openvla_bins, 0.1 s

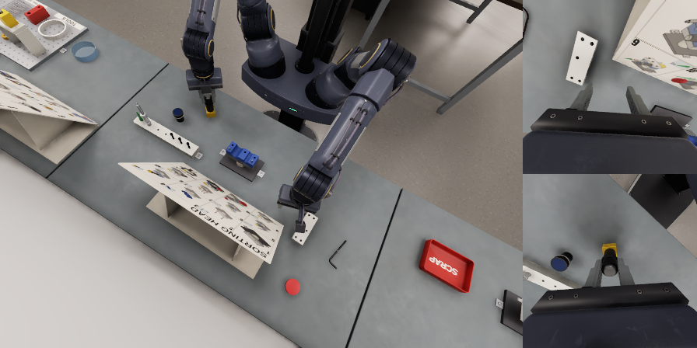R -193 -274 868, -8 39 92, 98 -13 14, 27. L 95 106 745, -9 38 92, -96 -27 1, 62. Base. Camera 1648, 9 -39 -92

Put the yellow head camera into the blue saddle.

128 128 128 128 128 128 0 137 142 130 126 135 144 143 128 128 128
